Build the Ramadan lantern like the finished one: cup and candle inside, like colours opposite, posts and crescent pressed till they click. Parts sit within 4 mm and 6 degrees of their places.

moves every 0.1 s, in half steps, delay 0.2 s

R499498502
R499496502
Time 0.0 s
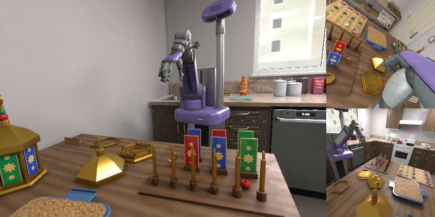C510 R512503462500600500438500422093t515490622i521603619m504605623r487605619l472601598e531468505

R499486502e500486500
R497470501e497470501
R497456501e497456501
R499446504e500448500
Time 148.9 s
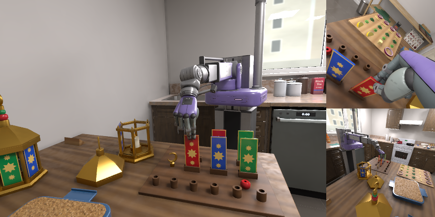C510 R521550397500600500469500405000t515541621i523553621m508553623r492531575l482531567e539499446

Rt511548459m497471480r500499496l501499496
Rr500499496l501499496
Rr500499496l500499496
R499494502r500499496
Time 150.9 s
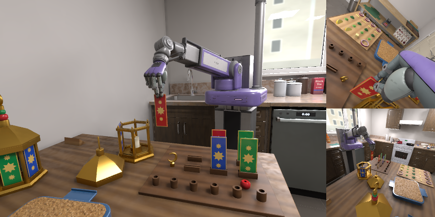C510 R493515430500600499463499407000t515541621i523553621m506553623r492529564l483531557e520472472

R429474587502506501500
R430480585500506500500
R435488578500506500500
R449502562
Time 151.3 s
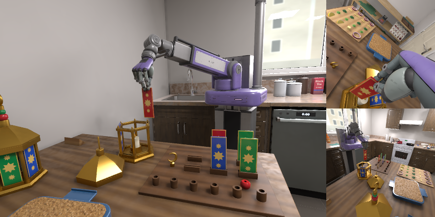C510 R479510446500600500460500408000t515541621i523553621m506553623r492529564l483531557e509466485

R465512542
R483512522
hold
hold
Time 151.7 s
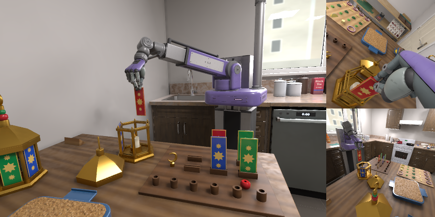C510 R470511457500600499458500409000t515541621i523553621m506553623r492529564l483531557e500466495

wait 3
R502500501
R503500499
hold
hold
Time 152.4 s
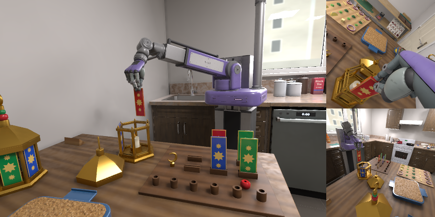C510 R470511458500600500458500409000t515541621i523553621m506553623r492529564l483531557e500467496

hold
R501508503
R501516503499500502500
R501524503
R501522503497500501500
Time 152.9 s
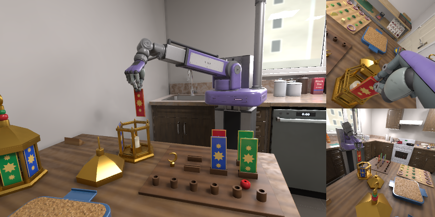C510 R470512457500600500458500409000t515541621i523553621m506553623r492529564l483531557e500467496

R501514503
R501504503t511548460m497471479r499500498
hold
hold
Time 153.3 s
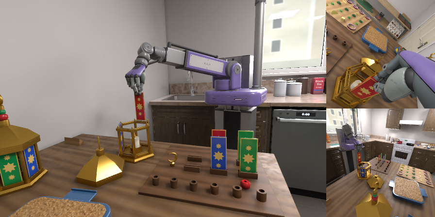C510 R470516458499600499458498409000t515541621i523553621m506553623r492529564l483531557e500471496

R501500503
R501502503
R501504503
R502506501
R502508501
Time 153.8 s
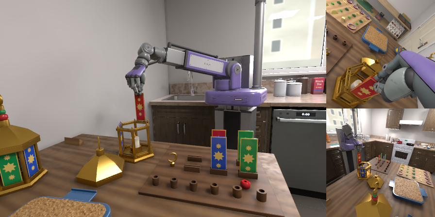C510 R470517458499600499458498409000t515541621i523553621m506553623r492529564l483531556e501472497

R502508501
R499504502
hold
hold
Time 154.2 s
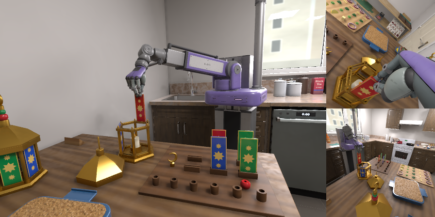C510 R470518458499600499458498409000t515541621i523553621m506553623r492529564l483531556e501473497

hold
R502518501
R502540501
R502564501
R500576500
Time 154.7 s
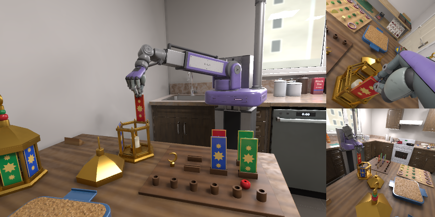C510 R470519458499600499458498409000t515541621i523553621m506553623r492529564l483531556e501474497

R499584502
R501580503
R501566503
R502548501
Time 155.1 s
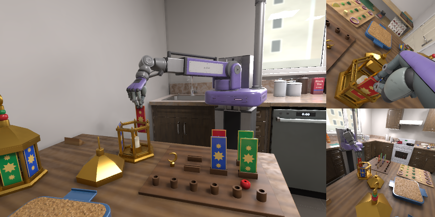C510 R470534457499600499458498409000t515541621i523553621m506553623r492529564l483531556e501486497

R500526500
hold
hold
hold
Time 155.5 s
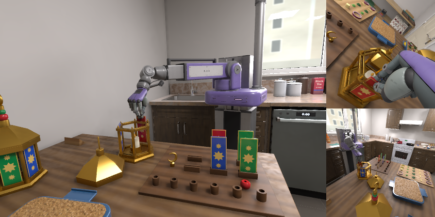C510 R470545457499600499458498409000t515541621i523553621m506553623r492529564l483531556e501495497

R501496503
R503498503
R501506503
R501514503
hold
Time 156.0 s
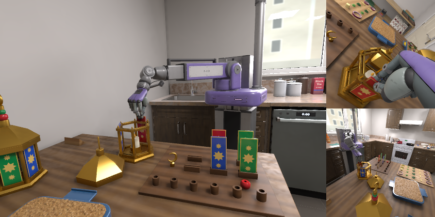C510 R470545458499600499458498409000t515541621i523553621m506553623r492529564l483531556e501495497

R502504501
hold
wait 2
Rt504529484i497486494m498484490r500500499
Rt499500500i500499500m500501500r500500501l501500500
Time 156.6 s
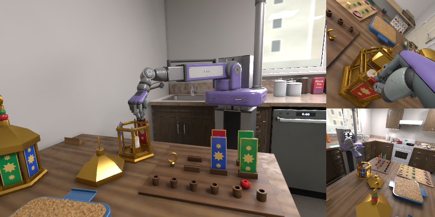C510 R470547458499600499458498409000t515541621i523553621m506553623r492529564l483531556e501497497

Rt500499500i499501500r499500500l499500500
Rr500500499l499500500
Rt500501499i499501500m500500499r500500499l501500500
Rt500500499m500501499l501500500
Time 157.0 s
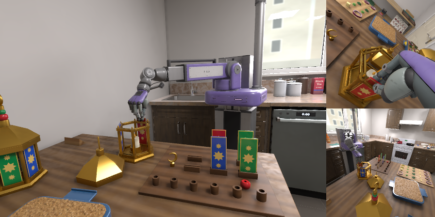C510 R470547458499600499458498409001t515538622i525554621m507555623r492529565l482531556e501497497

Rt500497499i500505501m500505500r500500501l501500501
Rt501493500i500509502m500508500r500501507l500499505
Rr500501506l500501510
Rt500497501i500503501l500500506
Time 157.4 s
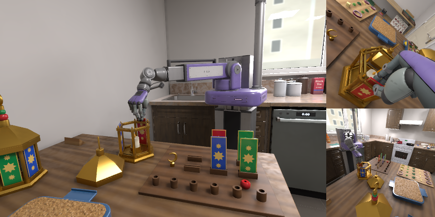C510 R470547458499600499458498409004t515537621i524556622m506557623r492529564l482531556e501497497

Rm500501500r499501507l500501505
Rr499501507
R501490503r500500504
R502472501r500501502l500501505
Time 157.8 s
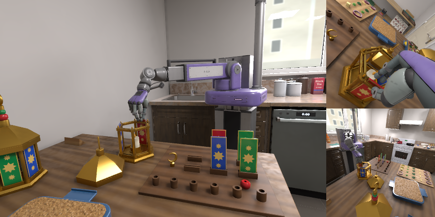C510 R470546458499600499458498409017t515531622i524563623m507563623r492530572l482531564e501497497

R516460491r500501501
R539458476
R567468459500498500500
R586478447500496500500
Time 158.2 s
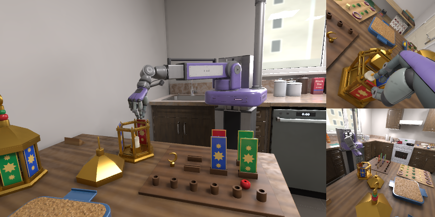C510 R471542457499600499458498409016t515532622i524563623m507563623r491531577l482532569e502493496

R595484439500494500500
R598490438500494500500
R600494439501494498500
R599498441
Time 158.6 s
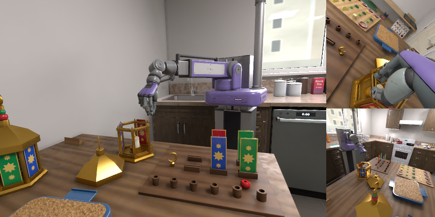C510 R486537448499600499460499408016t515532622i524563623m507563623r491531578l482532570e515489489

R597500440501496498500
R598500438498494499500
R598502438498494499500
R597504440498494499500
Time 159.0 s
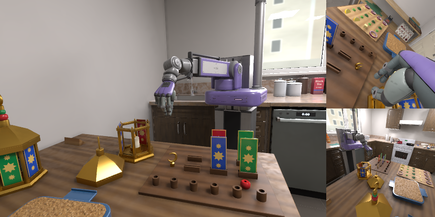C510 R505537435499600500463500407016t515532622i524563623m507563623r491531578l482532570e531489480

R597506440501496498500
R598508438501496498500
R595510439501496498500
R594512441499494497500
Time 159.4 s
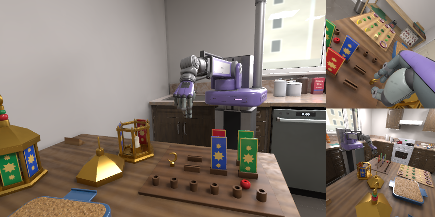C510 R525538423499600500466500406016t515532622i524563623m507563623r491531578l482532570e546489471

R582514452
R561516463498496499500
R536514477
R516508491
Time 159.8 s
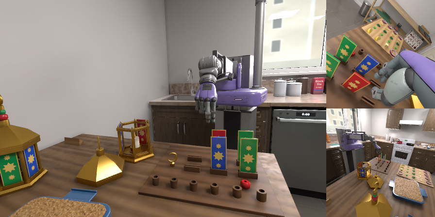C510 R543541411500600500469500405016t515532622i524563623m507563623r491531578l482532570e559491462

hold
hold
hold
hold
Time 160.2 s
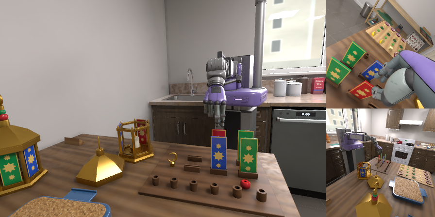C510 R548543408500600500470500405016t515532622i524563623m507563623r491531578l482532570e563493459

hold
R497498503
hold
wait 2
R499516502
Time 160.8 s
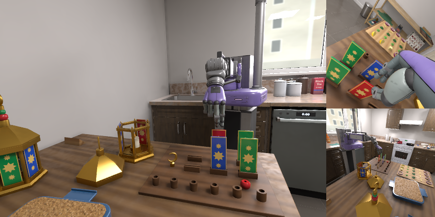C510 R548543408500600500470500405016t515532622i524563623m507563623r491531578l482532570e563493459

R499532502
R499536502
R499530502
R499516502
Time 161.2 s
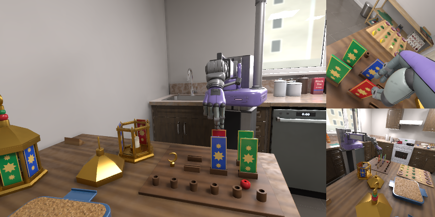C510 R548546408500600500470500405016t515532622i524563623m507563623r491531578l482532570e563496459

hold
hold
Rt500503500i500497500m500498500
Rt500506500i500494499m500495500
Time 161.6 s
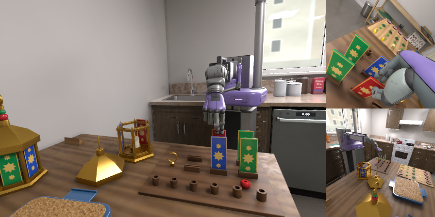C510 R548550408500600500470500405016t515532622i524563623m507563623r491531578l482532570e563499459

Rm500495500
Rt500505500i500495499m500495500
Rt500505500i500495499m500495500
Rt500505500i500495499m500495500
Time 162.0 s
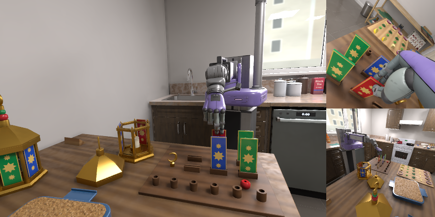C510 R548550408500600500470500405006t515537622i524557622m507559623r491531578l482532570e563499459

Rt500500499i500499500m500495500
Rt503522490i497491497m499490495r500499498l500500499
Rt507540473i495481491m498481487r500499496l501500497
Rt511550457i493473485m497475481l502499496
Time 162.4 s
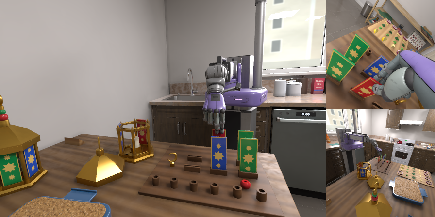C510 R548550408500600500470500405001t515538623i524554621m507554624r491531578l482532570e563499459

Rt511548458i494473485r500499496l502500496
Rt510547459m498475482r500499496l501499496
Rr500499496l501499496
Rr500499496l501499496
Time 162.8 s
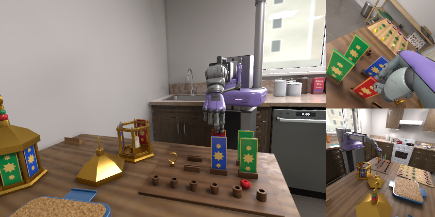C510 R548550408500600500470500405000t515542621i523554621m506553622r492530574l483531565e563499459

Rr500499496l501500496
R499494502t510547460i493472485r500499496
R499486502r500499496l500500498
R499474504r500500496l500500498
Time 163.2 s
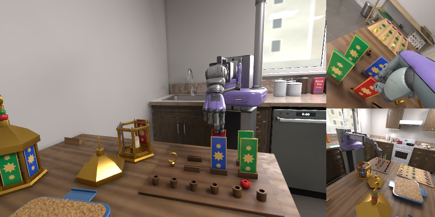C510 R548550408500600500470500405000t515542621i523554621m506553622r492529569l484530559e563499459

R499462504
R490450505i493473485r500500497
R476442508
R446440514500502500500
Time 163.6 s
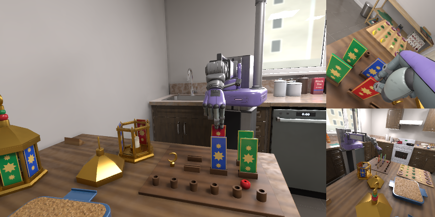C510 R548545408500600500470500405000t515541621i524553621m506553622r492529566l483530557e563496459

R420444521500504500500
R401448525
R397452526500504500500
R394456527500504500500
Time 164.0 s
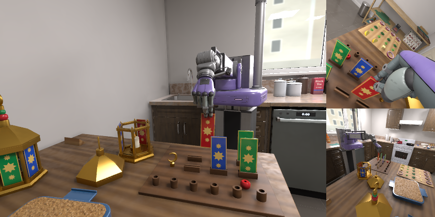C510 R536534411500600500468500405000t515541621i524553621m506553622r492528565l483530556e555487460

R394460527500506500500
R393462529
R391462528500504500500
R391464528500504500500r500501497
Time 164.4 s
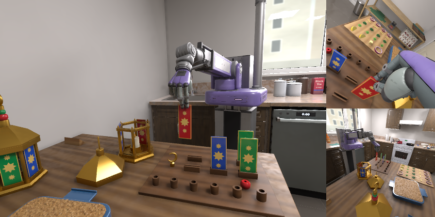C510 R515525416501600500465500406000t515541621i524553621m506553622r492528565l483530556e538480463

R392464526501506503500
R394466527501506503500
R394468527
R391470528500504500500
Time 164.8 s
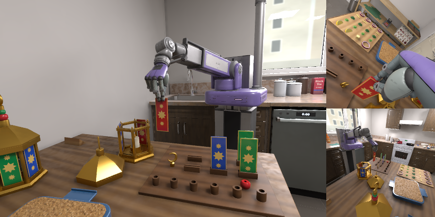C510 R494518421500600500463500407000t515541621i524553621m506553622r492529564l483531556e520474465

R390470527500504500500
R391474528499506502500
R398478528499506502500
R417486522
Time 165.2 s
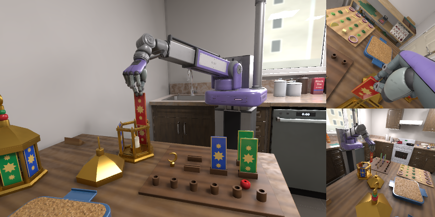C510 R473513426501600500460500408000t515541621i524553621m506553622r492529564l483531556e502468468

R441494516
R469500510
R490500505
hold
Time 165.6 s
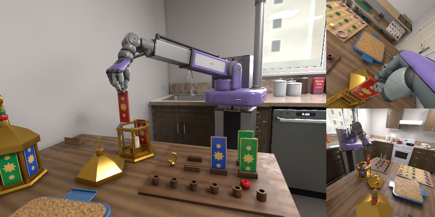C510 R457511429500600500458500409000t515541621i524553621m506553622r492529564l483531556e486466470

hold
R501498503500502500500
R501500503
R501508503498500499500t509546461i493472484
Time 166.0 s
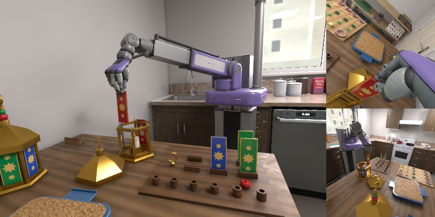C510 R457511429500600500458500409000t515541621i524553621m506553622r492529564l483531556e485466470

R503516503496500499500
R503522503497500497500
R503522503497500497500
R501516503
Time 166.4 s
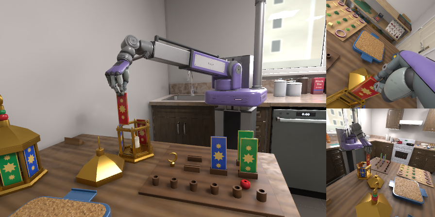C510 R457513430501600499458499409000t515541621i523553621m506553622r492529564l483531556e485468471

hold
hold
hold
hold
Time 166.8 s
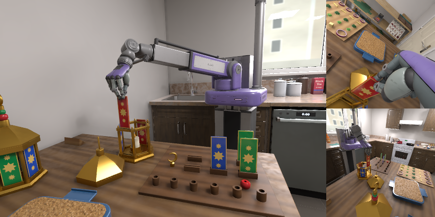C510 R457516430502600498458499409000t515541621i523553621m506553622r492529564l483531556e485471472

hold
R504496501
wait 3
R501500503
R499502502
R499504504
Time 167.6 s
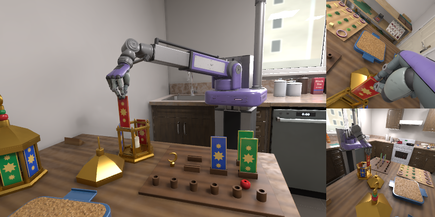C510 R457516430502600498458499409000t515541621i523553621m506553622r492529564l483531556e485471471

R499506502
R501506503
R502506501
R501504503
